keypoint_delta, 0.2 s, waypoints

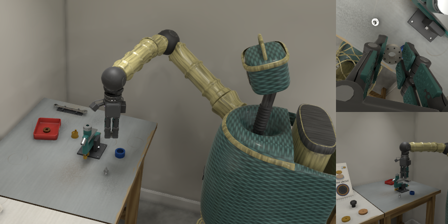R -110 858 1163, 1 100 0, -17 0 99, 26. Camera 1033, 7 54 84, 99 -13 0

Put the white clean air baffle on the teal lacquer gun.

R464463510495500526504500474
